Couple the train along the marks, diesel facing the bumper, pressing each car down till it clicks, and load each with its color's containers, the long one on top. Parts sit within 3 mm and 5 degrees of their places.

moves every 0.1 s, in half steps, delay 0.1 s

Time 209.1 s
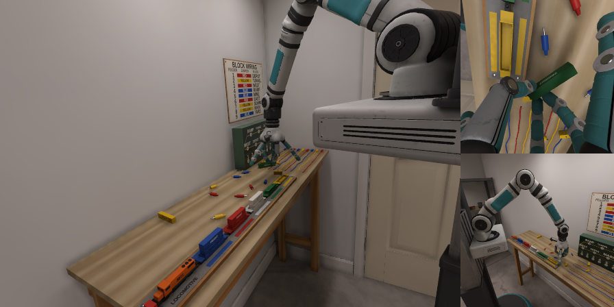C513 R541571491495600498465500594016t500485647i606466635m509513647r491513647l394466635e569423440

R483500394498440501500
R484504396498440501500
R487506403498444501500t500503498i500499500m500497499r500498500
R489510417497450502500
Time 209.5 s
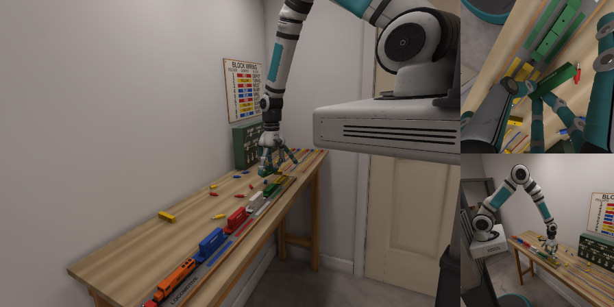C513 R537572469496600496428500570016t500485647i606466635m509513647r491513647l394466635e565418432

R493516446498466501500
R497520472498484501500
R500514490
R503504498
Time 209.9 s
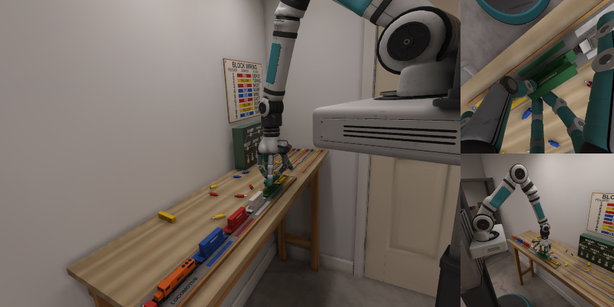C513 R536575459497600494415500553016t500485647i606465635m509513647r490513647l394466635e562419431

hold
hold
R503500500502502503500
R501502502506504505500
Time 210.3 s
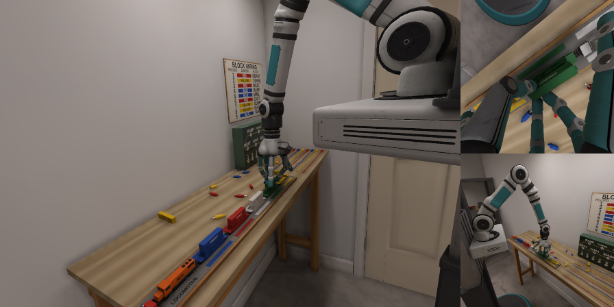C513 R536575459497600494415500553016t500485647i606465635m509513647r491513647l394466635e562419431

R503502500
R502504499
R502506499
R503508500t500502499m500498499
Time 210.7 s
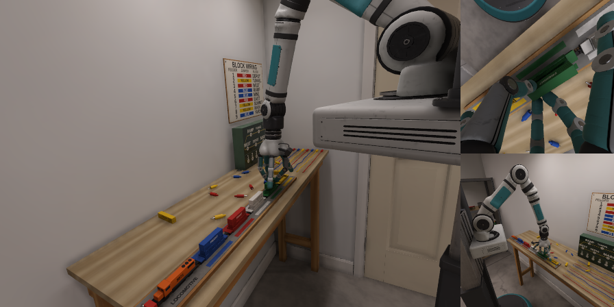C513 R536576459494600497416497555016t500485647i606465635m509513647r491513647l394466635e562419431

Rt500501500m500499500r500499500
Rt500499500m500501500r500501500
R502498499m501501500r499501500
Rt500499500r499501500
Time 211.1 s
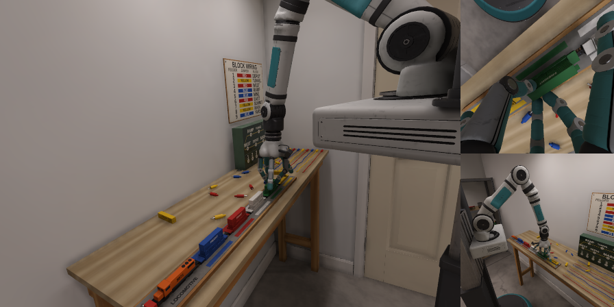C513 R536577459494600497416497554017t500484647i606465635m510513647r491514647l394466635e561420431

Rt500499500m501501500r499501500
Rt500497500m502503500r498503500
Rt500496500m502503500r497503500
Ri504499497r498502500l497499497
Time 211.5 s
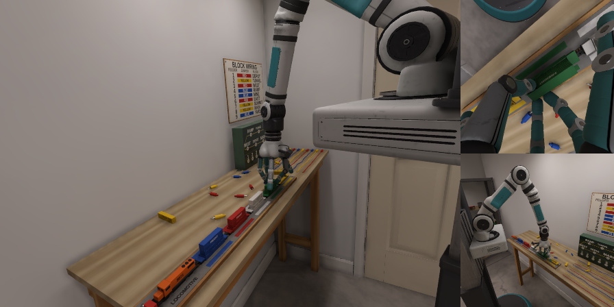C513 R535577459494600497416497554021t500482647i606465635m511515647r489516647l394466635e561420431

Ri505498496l495498496
Ri505498495l494498495
Ri504499497
hold
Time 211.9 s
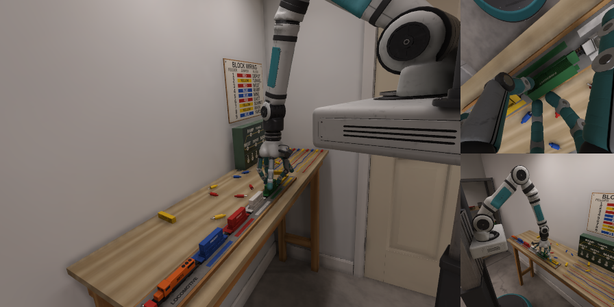C513 R535577459494600497416497554026t500479647i610464632m512517647r488517647l389464631e561420431

Rl499500499
hold
R503496500
R503482500
R503468510500496500500l498499498
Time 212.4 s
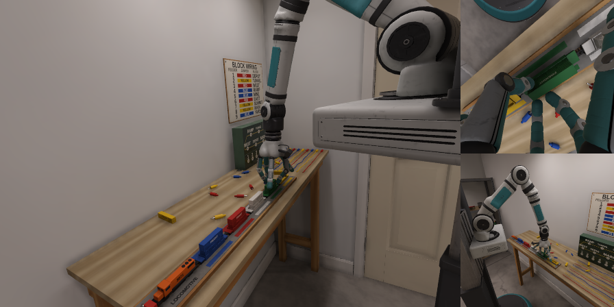C513 R535577459494600497416497555026t500479647i613463629m512517647r488517647l389464631e561420431

R501466549498484501500
R498476590496472501500
R498488617494464502500l499500499
R497496626494462502500
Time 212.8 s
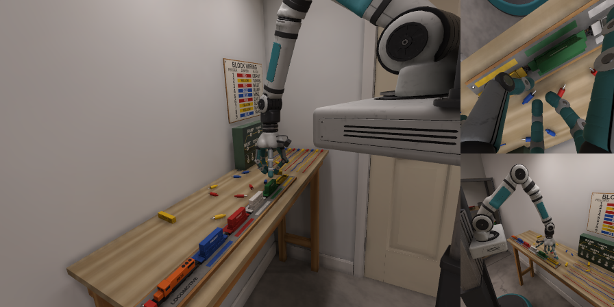C513 R535571475494600493408498539026t500479647i613463629m512517647r488517647l387463629e565421436

R496498628496462501500
R496498628496460501500
R498502627495460504500l498499498
R498508627495462504500
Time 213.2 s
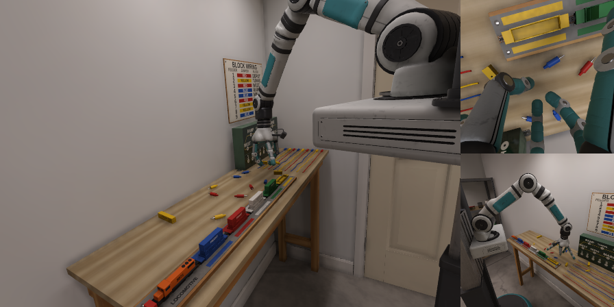C513 R534571499496599488401498514026t500479647i612463629m512517647r488517647l389464631e566431445

R498518617495464504500
R496526601498470504500l499500499
R497532564500480503500
R498530528
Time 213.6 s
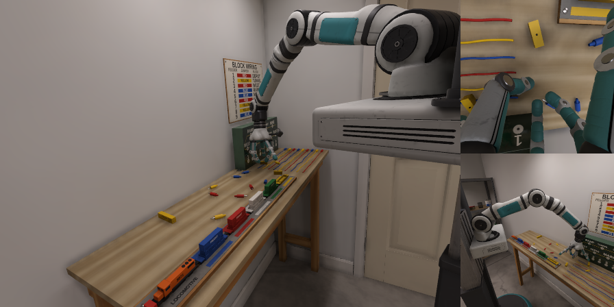C513 R533576523497598483401495490026t500479647i612463629m512517647r488517647l387463629e567451457

R500518507501498502500
hold
hold
hold
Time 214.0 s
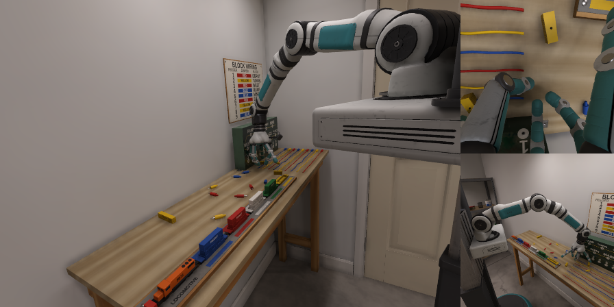C513 R533580525497598482401495488026t500479647i612463629m512517647r488517647l387463629e567458459

hold
hold
R500498497
hold
R500496497
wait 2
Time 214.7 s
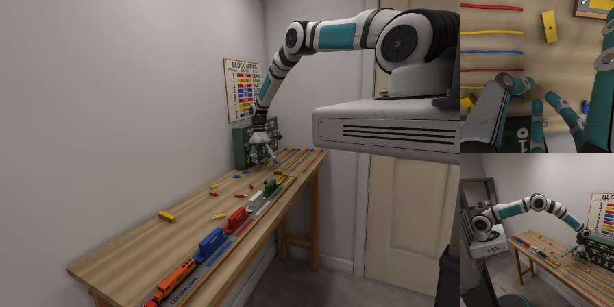C513 R533579524497598483401495488026t500479647i612463629m512517647r488517647l387463629e567458459

hold
R499506496
R498514494
R498516494
R500512497
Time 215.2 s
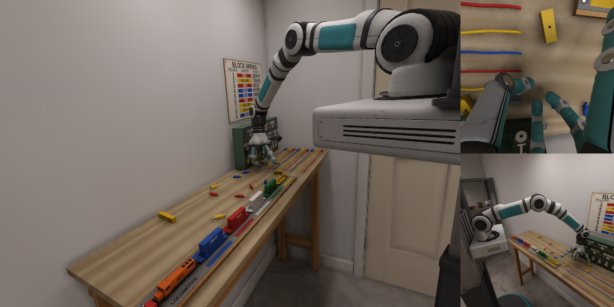C513 R532582524497598483401495488026t500479647i612463629m512517647r488517647l387463629e566459459

R502508499
R503504498
R506502495l501500501
R510500493
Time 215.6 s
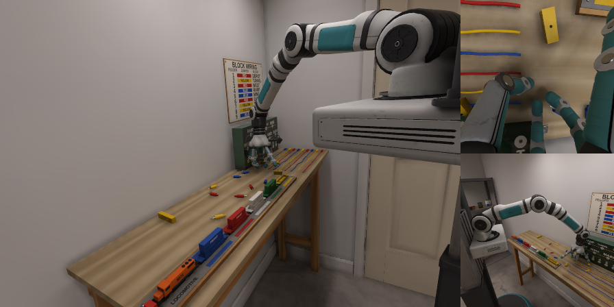C513 R533583524497599483401495488026t500479647i612463629m512517647r488517647l386463628e566460459

R515500489
R518500487
R519498486l503500502
R521498488
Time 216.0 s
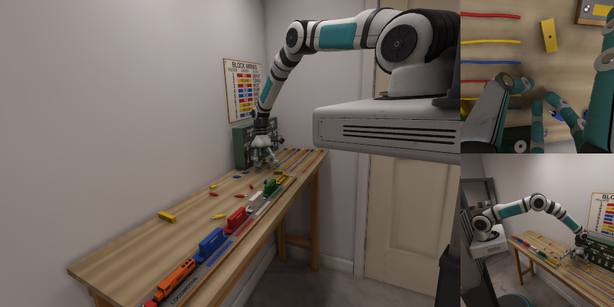C513 R536583521497599483401495487026t500479647i612463629m512517647r488517647l386463628e567456459

R519500489
R513500491l502500502
Rl503501503
Rl503501503
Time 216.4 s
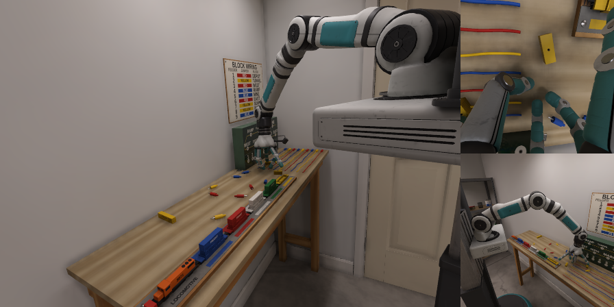C513 R538583520497599483401495488026t500479647i612463629m512517647r488517647l386463628e569454458

hold
hold
R502494499
R502488499
R502482499
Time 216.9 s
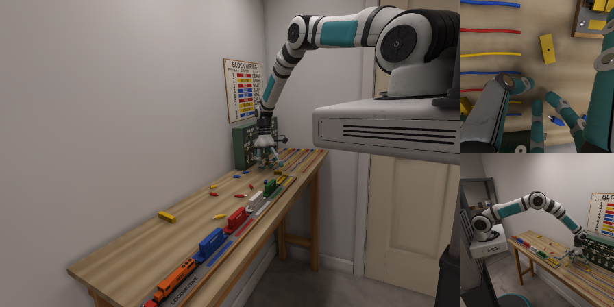C513 R538583520497599483401495488026t500479647i612463629m512517647r488517647l388463629e569454458

R503478500500500500500l499500500
R505480511502504499500
R509484530506512498500t500499500l499500499
R519488560511526495500t500496500m503504500r498503500
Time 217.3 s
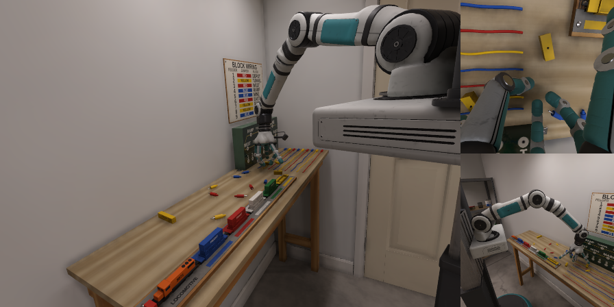C513 R539579523497599485400496491026t500479647i612463629m512517647r488517647l388464630e570452458

R526492587514538492500t500492500m505506500r496506500l498499498
R530498599517542493500t500490500m506508500r494508500
R527502596518540494500
R519508568513528498500l499500499
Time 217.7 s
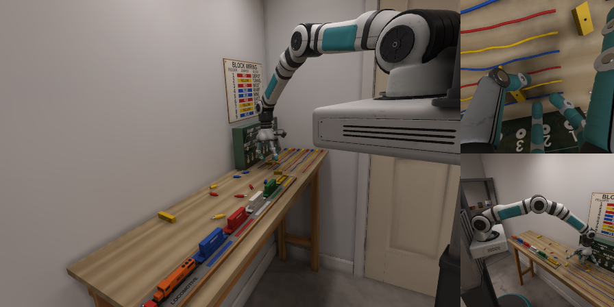C513 R544578541499600495401500516041t500471647i612463629m517523647r484523647l388463630e572460461

R512512538509516499500
R506508515504508499500
hold
hold
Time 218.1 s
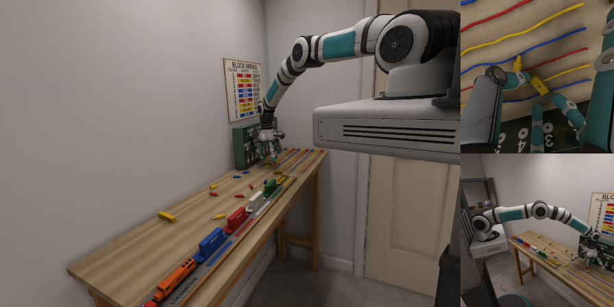C513 R546580549500600499404500528047t500468647i612463629m519525647r482525647l388463630e573468463

hold
R501508494
R501518494
R501522494
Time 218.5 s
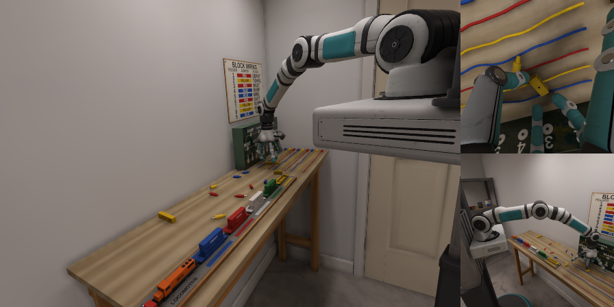C513 R546582548500600500404500527047t500468647i612463629m519525647r482525647l388463629e573469464

R500518497t500503500m498498500r502497500
R500512497t500506500m496495500r504495500
R502506499
Rt500506499m496495499r504494499
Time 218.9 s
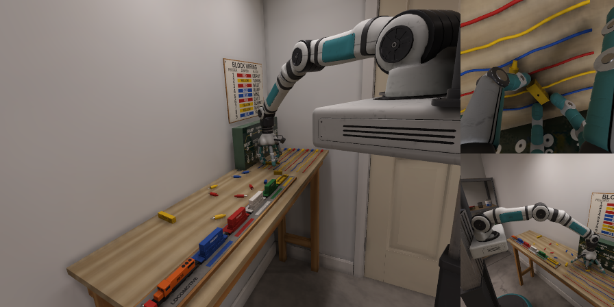C513 R546585548500600500404500527040t500472647i612463629m516523647r484522647l388463629e573471464

Rt500506499m496495499r504494499
Rt500505500m497495500r502497500
R500498497t500501499m499499499r502499499
Ri498501502m498499498r502499498l503501503
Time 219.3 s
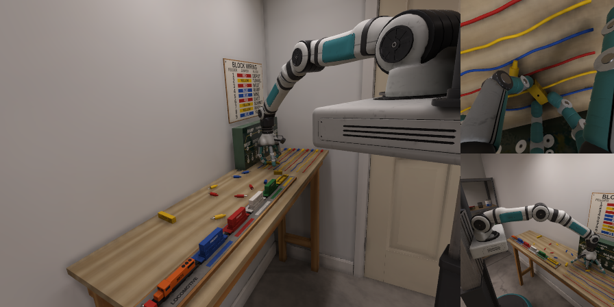C513 R546586548500600500404500527031t500477647i612463629m514518647r486518648l388463629e573471464

Ri497501503m498500498r503499498l504501503
R500494497i496501503m498500499l504501503
R502482499t500501500r502499499
R501466494500502500500l503501502
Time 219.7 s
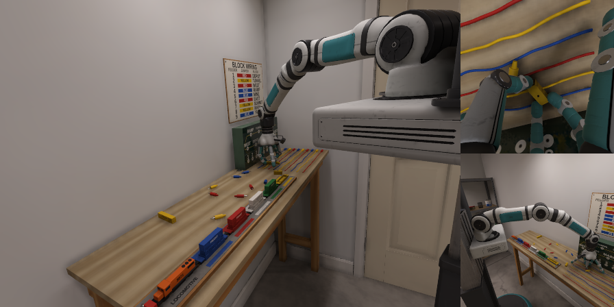C513 R546584548500600500404500527031t500476646i608465633m515519646r486518647l392465633e573470464

R502456472500520500500i497501502
R505454445500542500500l502501502
R507462424500562500500
R508478413500572500500
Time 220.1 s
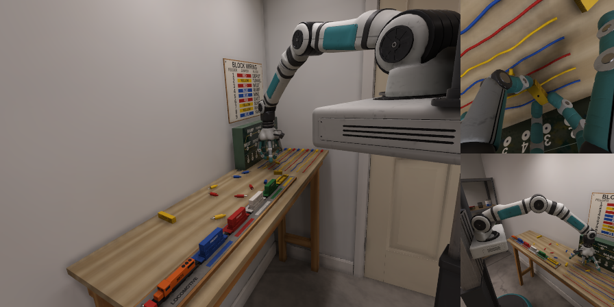C513 R547577541500600500412500547031t500476646i606465634m514519646r486518646l394465635e573458461

R508488405500574500500
R508492405499574498500
R507496404497574500500
R508498405498576501500
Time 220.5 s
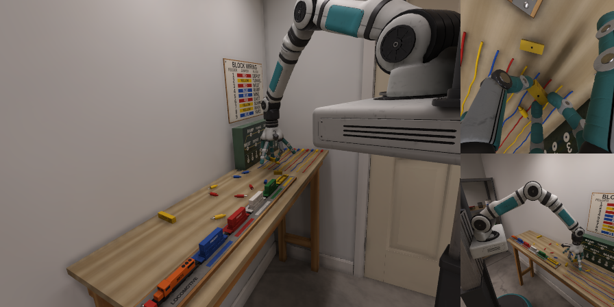C513 R548574521500600500449500586031t500476646i606466635m514519646r486518646l394466635e573441454

R508498405500576500500
R508498405500574500500
R507500407498574501500r503499499
R509502410498576501500
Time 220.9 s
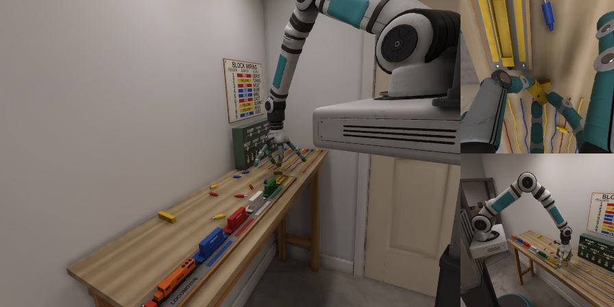C513 R550574501500600501502499600031t500476646i606466635m514519646r486518646l394466635e572430447

R508506415498572501500
R508510425500562500500
R505514449500542500500
R503518473497520500500
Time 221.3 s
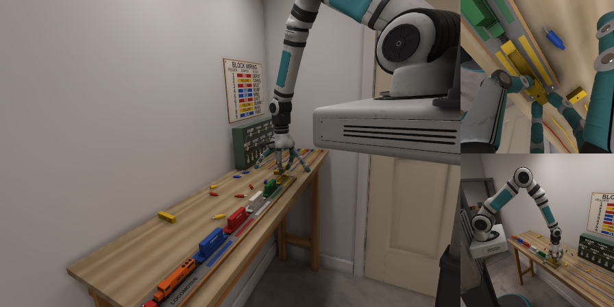C513 R551576484500600501548500588031t500476646i606466635m515519646r486519646l394466635e571423441

R501512492
R502504499500502500500
hold
Rm497500499
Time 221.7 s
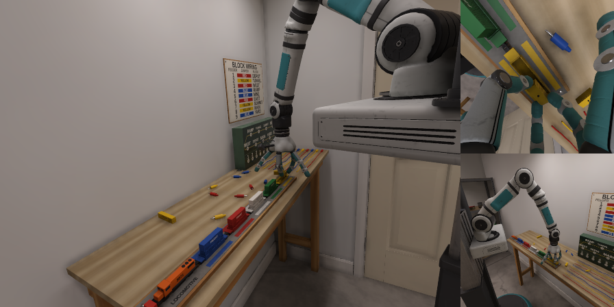C513 R551579482500600500553500585031t500476646i606466635m515519646r486519646l394466635e570424442

hold
R502502499496500501500
R500504500492500499500
R500508500m498500500
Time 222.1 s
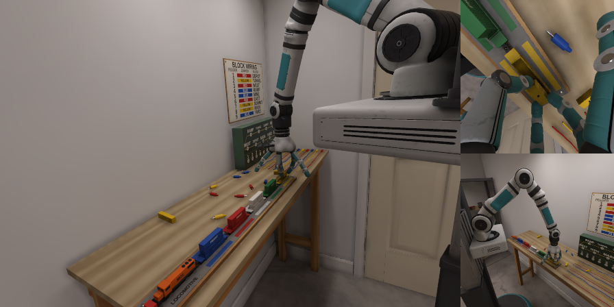C513 R551579482500600498553502585031t500476646i606466635m514519646r486519646l394466635e570425442

R500510500
R503510500
R503508500r502500500
Rm499500500r501500500
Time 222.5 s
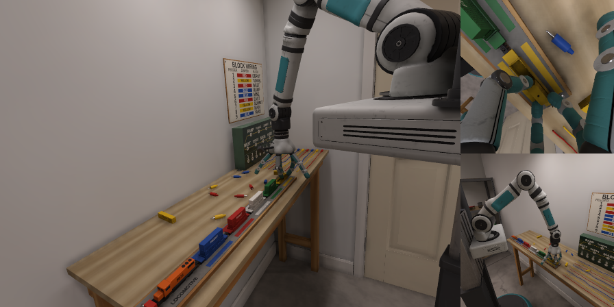C513 R551581483501600496553503585031t500476646i606466635m514519646r486518646l394466635e570427444

Rt500499500m500501500r500501500
Rm501502500
Rt500499500r499502500
Rt500498500m502503501
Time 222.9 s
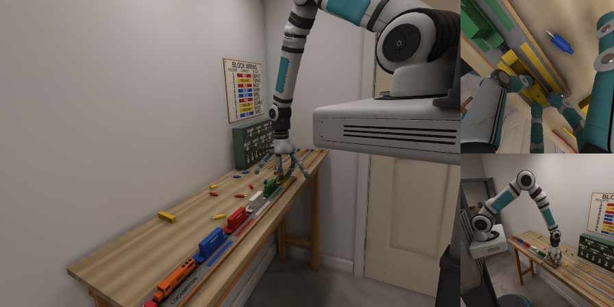C513 R551581483501600497553502585032t500475646i606466635m514519645r486518646l394466635e569427444

Rt500497500m503505501r497504501
Rt500495500i502499498m505507501r495508501l498499498
Ri505499497m505509502r495509501l495499496
Ri505498496m506509502r498505500l494498495
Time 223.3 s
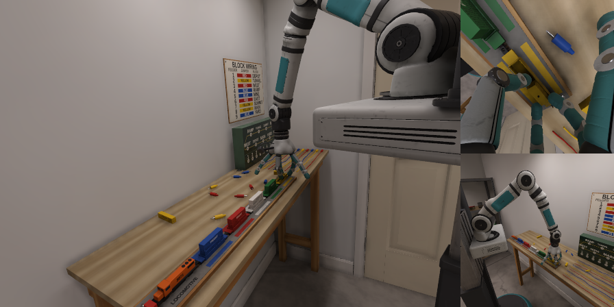C513 R551581482501600496553503585040t500471646i606465634m516520644r483523646l394465634e569427444

Ri504499496m505509503r500501500
Rm501502501
Ri504499496m498498500l498499498
Ri504499496r500499500
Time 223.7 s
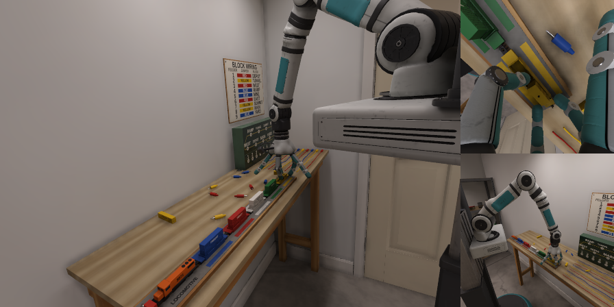C513 R551582483501600496553503585048t500470646i608465633m520528647r482526646l388464630e569428444

hold
R503496500
R502482503
R501470512500496500500t500501500m499498500r501499500
R502474548501484502500t500504500m497496500r503496500
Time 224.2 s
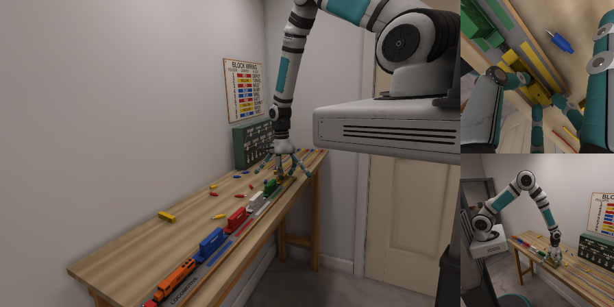C513 R551580483501600496553503585046t500470646i608465633m518526647r482525646l387463629e570427443

R502486588504472502500m495493500r505494500
R501498608504466502500t500504500m497496500r503496500
R500506603504466502500t500504500m497496500r503496500
R503512572503476500500t500504500m498497500r502496500
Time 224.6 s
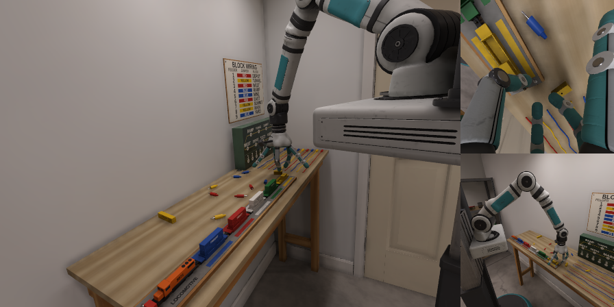C513 R551577499500600498538502593035t500474646i608465633m515520647r485521647l387463629e572430447

R502516538503488500500t500501500m500499500r500499500
R501512512t500502499i503499497m498498499r501498499l503501502
Rt500501500i505498496m499499500r501499500l500501500
Rt500501500m499499500r501499500
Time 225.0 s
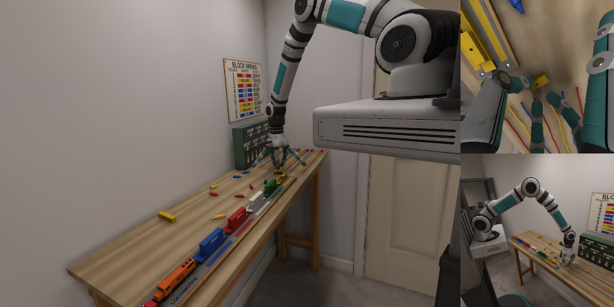C513 R551580509500600499526501596030t500477646i608465634m513518647r486518646l388463629e573436452

Rt500501500i503499497m499499500r501499500l501500502
R502500499i499500501m499498499r501499499l503500503
R499508498t500499500i501500499m500499500r501500500l500499500
R498518497t500501499i499500501m499499499r501499499l501500501
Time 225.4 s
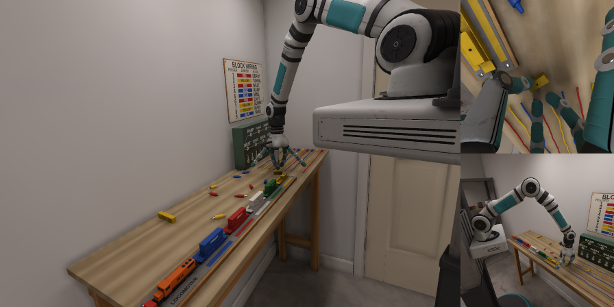C513 R551580509500600500527500596027t500478646i611464630m512517646r487517646l389464631e573436452

R499522496t500501500r501499500l501501501
R500520497t500500501i502499498m500500501r500500501l498500498
R502512499t500503501m498497501r502497501
R502506499t500504501
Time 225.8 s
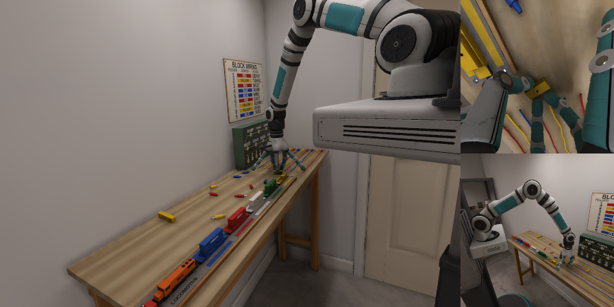C513 R550585509500600500527500596025t500479646i610464632m511516646r488516646l390464632e572439453

Rt500505500m497496500r503496500
Rt500505500m497495500r503495500
Rt500506500m497495500r503495500
Rt500501500m496495500r503495500
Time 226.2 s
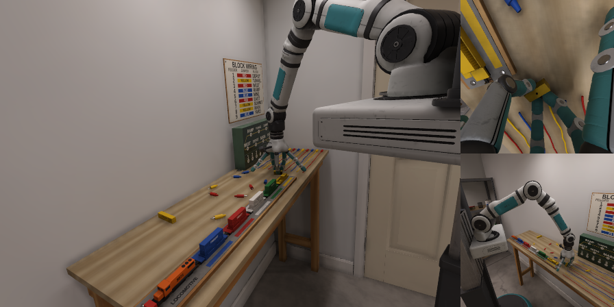C513 R550586509500600500527500596017t500483647i612463630m509513647r491513647l387464629e572440453

Rt500503498m498497498r502498498l501500501
Ri499501501l504501503
Ri498501502m500499498r501499498l505501504
Ri498501502l505501504
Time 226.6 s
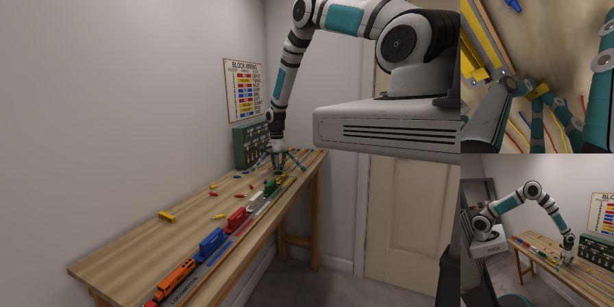C513 R550586509500600500527500596014t500483647i611464631m508511647r492512647l389464631e572440453

R502488499
R502470499
R499454486500484500500i499500501r500498499l502501502
R496446461500458500500
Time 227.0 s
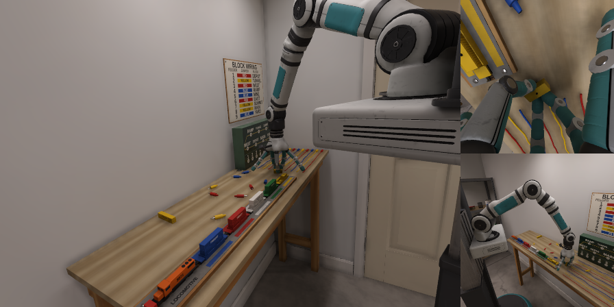C513 R550583509500600500527500596014t500484647i610464632m508512647r492512647l393465634e572438452

R493454439500434500500
R491470423500418500500
R489486417500412500500
R488494415500410500500
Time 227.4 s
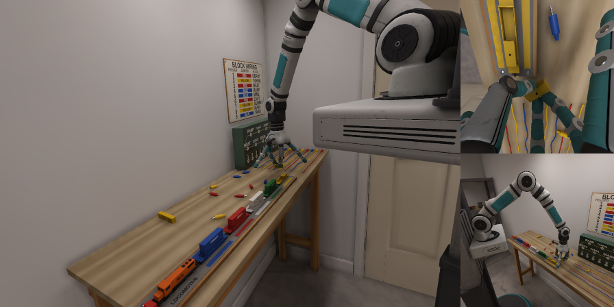C513 R549574497500600500484500599015t500484647i609465633m508512647r492512647l394466635e572427445

R489498417500410500500
R493502421499414498500
R496508439499432498500
R498514462498460501500
